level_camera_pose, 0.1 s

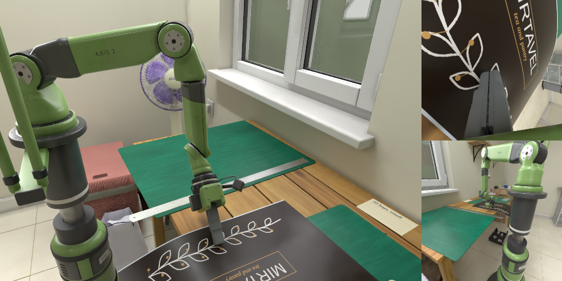R 21 508 473, 23 71 -66, 23 -70 -67, 0. Camera 516, 0 44 90, 100 0 0
R505627368523571434523430433000

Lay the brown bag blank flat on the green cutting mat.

R499621370524570433523429434020
